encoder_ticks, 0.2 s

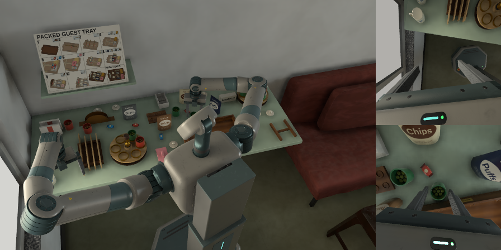R joints 81 55 -91 107 -98 83 -90, 568 -327 39, 0 0 -100, -61 -79 0, 66. L joints 19 122 -15 127 119 -77 25, 345 494 290, 0 0 -100, 0 -100 0, 128. Torso joints 654. Base. Camera -576 509 1558, 54 -38 -75, -54 -84 4
2966,2677,1008,3270,933,2991,1026,66,2262,3441,1879,3498,3399,1172,2327,128,654,0,0,2048

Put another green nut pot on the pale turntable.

2964,2678,1007,3272,929,2988,1028,66,2262,3441,1879,3499,3399,1172,2327,128,654,0,0,2048
